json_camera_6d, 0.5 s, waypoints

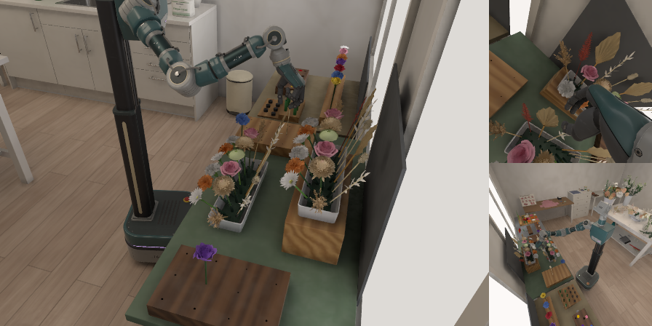R 143 -206 1267, -26 81 53, 93 35 -8, 22, tips 15 29 124, 24 66 125, 7 65 125, -10 40 66, -21 39 60. Base. Camera 893, 3 -81 -59
{"arm": {"position": [0.143, -0.206, 1.267], "rotation": [0.250, -0.472, 0.845, 0.933, 0.350, -0.081], "gripper": 0.022, "thumb": [0.015, 0.029, 0.124], "index": [0.024, 0.066, 0.125], "middle": [0.007, 0.065, 0.125], "ring": [-0.010, 0.040, 0.066], "little": [-0.021, 0.039, 0.060]}, "base": [0.000, 0.000, 0.000]}

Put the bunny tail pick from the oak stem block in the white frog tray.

{"arm": {"position": [0.183, -0.289, 1.439], "rotation": [0.275, -0.575, 0.771, 0.960, 0.209, -0.186], "gripper": 0.022, "thumb": [0.015, 0.029, 0.124], "index": [0.024, 0.065, 0.126], "middle": [0.007, 0.065, 0.125], "ring": [-0.010, 0.040, 0.066], "little": [-0.021, 0.039, 0.059]}, "base": [0.000, 0.000, 0.000]}
